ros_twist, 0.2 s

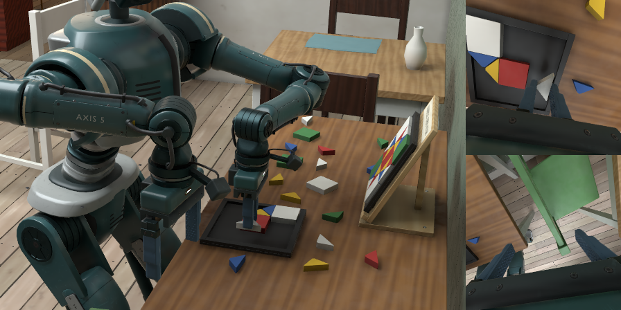R 386 -429 220, 0 0 -100, 0 -100 0, 110. L 339 -21 60, 0 0 -100, 17 -99 0, 24. Base. Camera 857 -1276 818, -37 83 -41, 91 42 2

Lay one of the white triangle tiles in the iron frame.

right_twist: {linear: {x: 0.000, y: 0.000, z: 0.000}, angular: {x: 0.00, y: 0.00, z: 0.00}}
right_gripper: {position: 0.110}
left_twist: {linear: {x: -0.010, y: -0.047, z: -0.036}, angular: {x: 0.00, y: 0.00, z: 0.00}}
left_gripper: {position: 0.019}
cmd_vel: {linear: {x: 0.000, y: 0.000}, angular: {z: 0.00}}
